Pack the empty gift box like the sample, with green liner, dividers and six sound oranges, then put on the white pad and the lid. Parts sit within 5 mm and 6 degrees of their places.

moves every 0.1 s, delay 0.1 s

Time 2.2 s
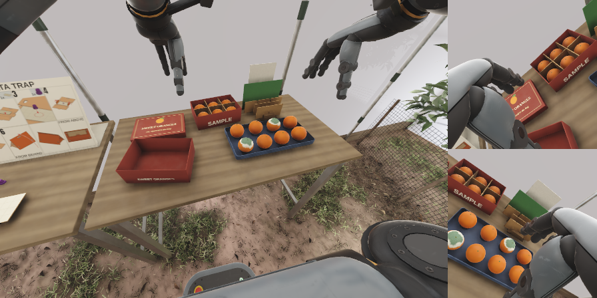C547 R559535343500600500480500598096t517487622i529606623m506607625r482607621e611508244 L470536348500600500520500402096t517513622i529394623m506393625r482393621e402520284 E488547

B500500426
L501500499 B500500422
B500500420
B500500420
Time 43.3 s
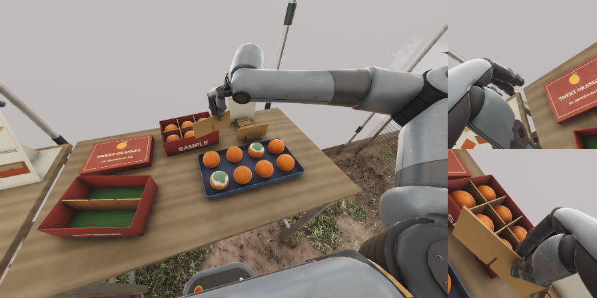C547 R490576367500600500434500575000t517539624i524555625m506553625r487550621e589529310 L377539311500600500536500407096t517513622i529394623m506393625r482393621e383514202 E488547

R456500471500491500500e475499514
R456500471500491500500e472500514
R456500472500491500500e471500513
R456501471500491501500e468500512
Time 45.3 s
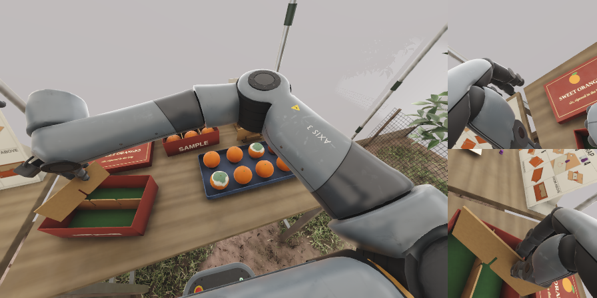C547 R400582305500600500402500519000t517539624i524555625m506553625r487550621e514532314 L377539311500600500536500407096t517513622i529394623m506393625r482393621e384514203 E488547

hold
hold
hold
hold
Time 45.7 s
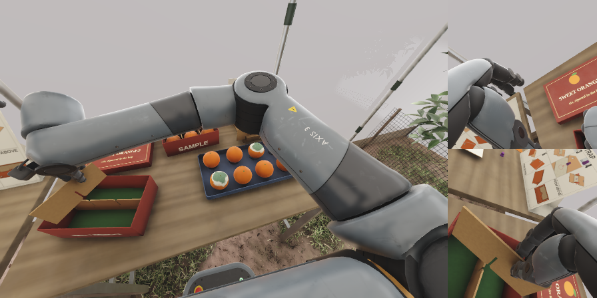C547 R399582305500600500402500518000t517539624i524555625m506553625r487550621e514533314 L377539311500600500536500407096t517513622i529394623m506393625r482393621e383514202 E488547

R500501500499497502500
R500504501499494503500
R500511501499495503500
R500516501499497502500
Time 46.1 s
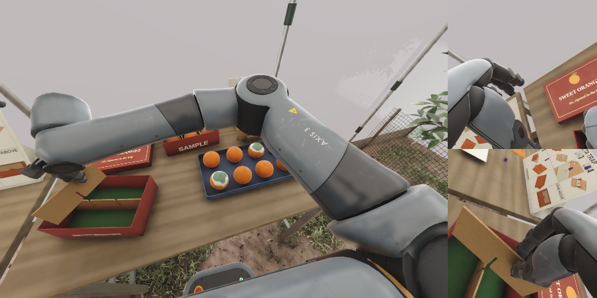C547 R399583305497600499401498514000t517539624i524555625m506553625r487550621e515534315 L377539311500600500536500407096t517513622i529394623m506393625r482393621e383514202 E488547

R500515500499496501500
R499511500500494500500
R498508500500493500500
R498506500500492500500
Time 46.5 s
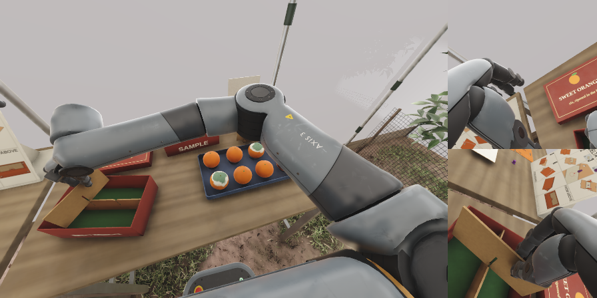C547 R399589305496600498400496506000t517539624i524555625m506553625r487550621e515539315 L377539311500600500536500407096t517513622i529394623m506393625r482393621e383514202 E488547

R499505500500492500500
R499505500500492500500
R498505500500492501500
R498505500500493501500
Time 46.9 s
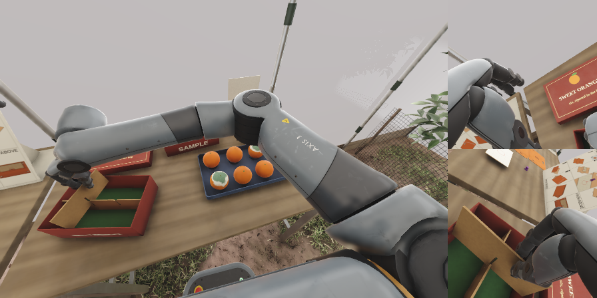C547 R398592305496600497400496494000t517539624i524555625m506553625r487550621e514541315 L377539311500600500536500407096t517513622i529394623m506393625r482393621e383514202 E488547

R498505500500493500500
R498506501500493500500
R499510500500494500500e496505498
R500513500500496500500e497503499
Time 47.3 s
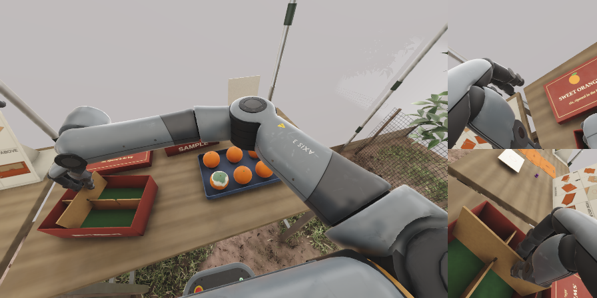C547 R397595305496600497402495483000t517539624i524555625m506553625r487550621e512544314 L377539311500600500536500407096t517513622i529394623m506393625r482393621e383514202 E488547

R500516500500498500500e498506499
R500517500 Le500499500
R500516500
R500515500
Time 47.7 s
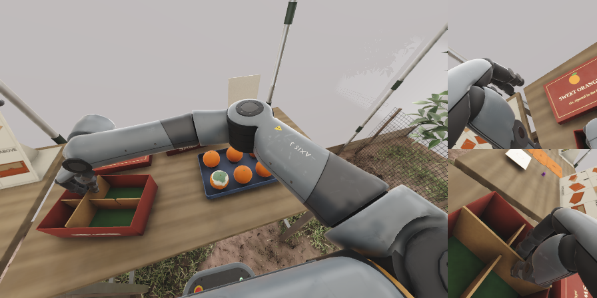C547 R397601305496600497402495480000t517539624i524555625m506553625r487550621e512546313 L377539311500600500536500407096t517513622i529394623m506393625r482393621e383515202 E488547

R501510500
hold
hold
hold
Rt500504499i500497499m500499500r500500501
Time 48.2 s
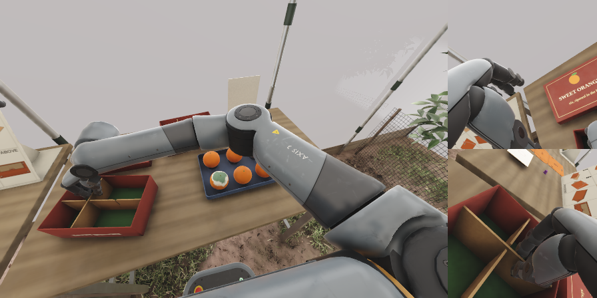C547 R397604305496600497402495480000t517539624i524555625m506553625r487550621e511548313 L377539311500600500536500407096t517513622i529394623m506393625r482393621e383514202 E488547

Rt500499500i500499500m500499500r500499500
Ri500501500m500501500r500501500
Rt500498500i500502500m500502500r500502499
R500501500t500498500i500503500m500503500r500503500
Rt500497500i500503500m500503500r500504500
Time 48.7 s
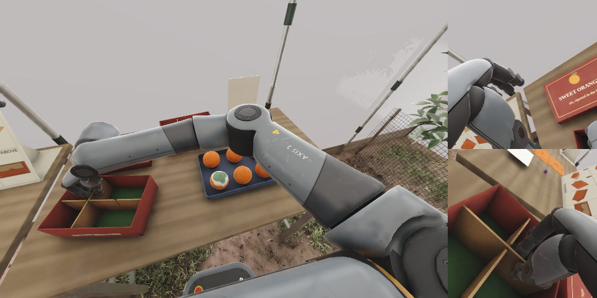C547 R397605305496600497402495480003t517536625i524557626m506554626r487551621e511548313 L377539311500600500536500407096t517513622i529394623m506393625r482393621e383514202 E488547

Rt500493499i501507499m500509499r499511500
Rt500493499m500509499r499509500
Rt500495499r499508500
Rt500498500r500505500
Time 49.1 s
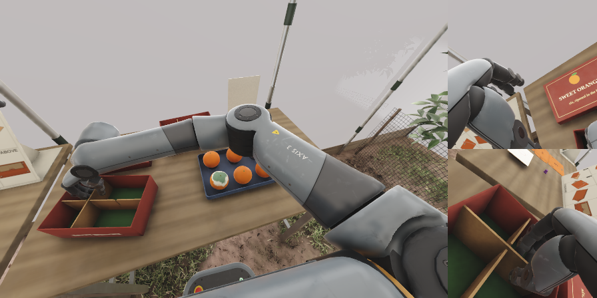C547 R397605305496600497402495481016t517530624i525563625m506563625r486561621e511548313 L377539311500600500536500407096t517513622i529394623m506393625r482393621e383514202 E488547

hold
hold
R500494500
R500485500
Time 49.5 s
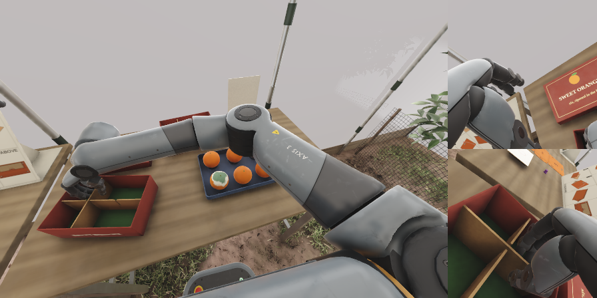C547 R397605305496600497402495481019t517529624i525564625m506564625r486565621e511548313 L377539311500600500536500407096t517513622i529394623m506393625r482393621e383514202 E488547

R501475500
R501468500
R508469504500502499500
R522474513500506499500
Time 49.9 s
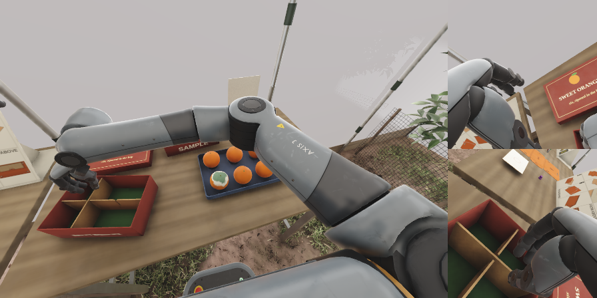C547 R397595305496600497402495480019t517529624i525564625m506564625r486565621e512544314 L377539311500600500536500407096t517513622i529394623m506393625r482393621e383514202 E488547

R535483521500510500500
R544493526499512500500
R547500527499512499500e548494515
R546501527500512499500e546494511
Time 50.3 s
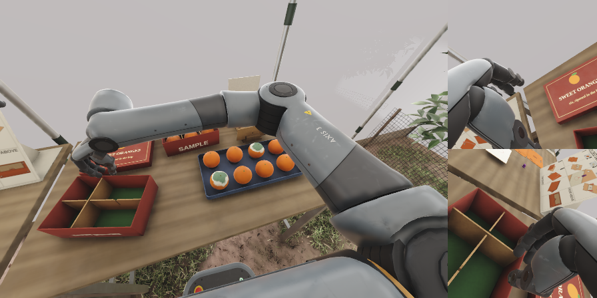C547 R413587315496600497400496496019t517529624i525564625m506564625r486565621e526540320 L377539311500600500536500407096t517513622i529394623m506393625r482393621e383514202 E488547

R545502526500513499500e546494507
R545502526500513499500
R545501527500512499500
R546501527499512499500
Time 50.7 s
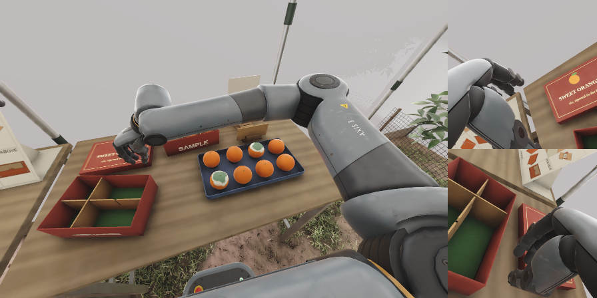C547 R433588327496600498401496515019t517529624i525564625m506564625r486565621e547537324 L377539311500600500536500407096t517513622i529394623m506393625r482393621e383514202 E488547

R546501526499513499500
R546501526500513499500e539496493
R545501526500512499500e537495491
R545501527500512499500e535497489
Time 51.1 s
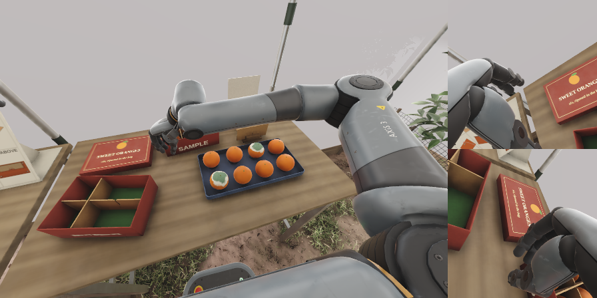C547 R453589338496600499406497534019t517529624i525564625m506564625r486565621e566537322 L377539311500600500536500407096t517513622i529394623m506393625r482393621e383514202 E488547

R545501527500513499500e534496487
R545501526500513499500
R546501527500513499500
R546502526500512499500
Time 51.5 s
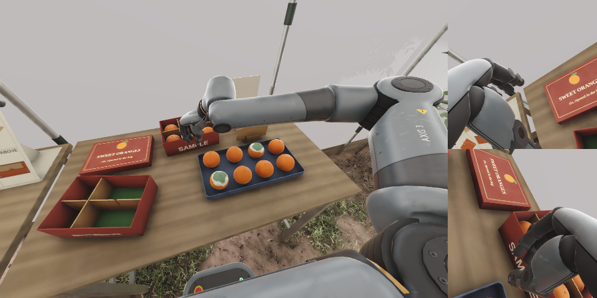C547 R470589349497600499413498549019t517529624i525564625m506564625r486565621e581535316 L377539311500600500536500407096t517513622i529394623m506393625r482393621e383514202 E488547

R546501526500512499500
R545501527500513499500
R545501527500513499500e521494483
R546501527500513499500
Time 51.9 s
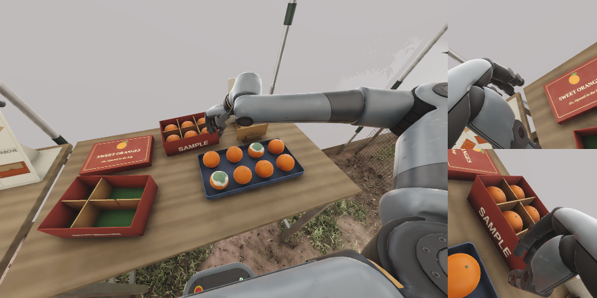C547 R493590362498600500426498567019t517529624i525564625m506564625r486565621e593535309 L377539311500600500536500407096t517513622i529394623m506393625r482393621e383514202 E488547

R546500526500513499500
R545501526500513499500
R545501527500512499500
R546502527500512499500
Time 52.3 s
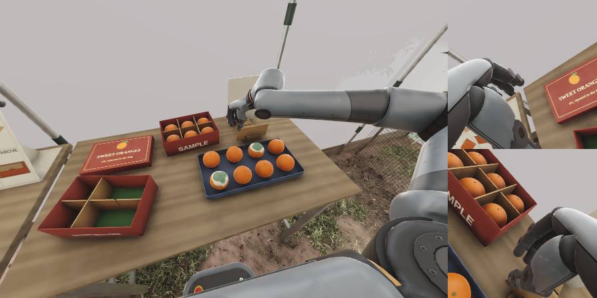C547 R513590373498600500440499580019t517529624i525564625m506564625r486565621e601533302 L377539311500600500536500407096t517513622i529394623m506393625r482393621e383514202 E488547

R545501526500513500500
R544501525500513500500e507496491
R537500521501510499500
R528500516501507499500
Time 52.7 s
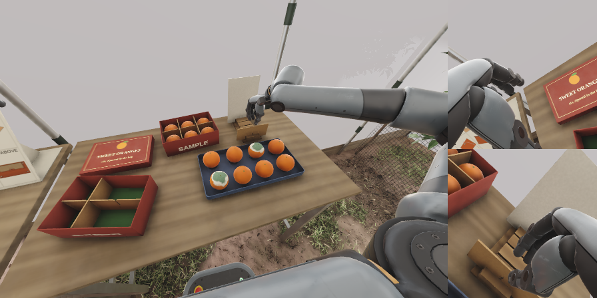C547 R532591385498600500456499590019t517529624i525564625m506564625r486565621e605533297 L377539311500600500536500407096t517513622i529394623m506393625r482393621e383514202 E488547

R517501510500505499500
R507500505
hold
hold
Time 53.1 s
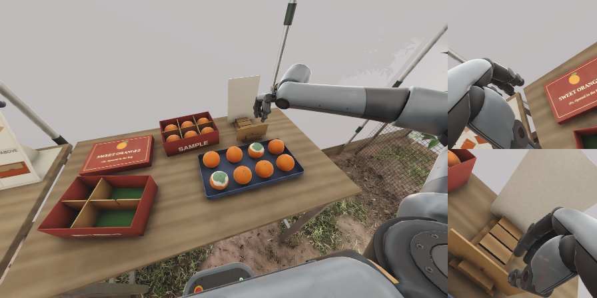C547 R538591388499600500461500592019t517529624i525564625m506564625r486565621e605533296 L377539311500600500536500407096t517513622i529394623m506393625r482393621e383514202 E488547

hold
hold
R500509500
R500518500
R500523500
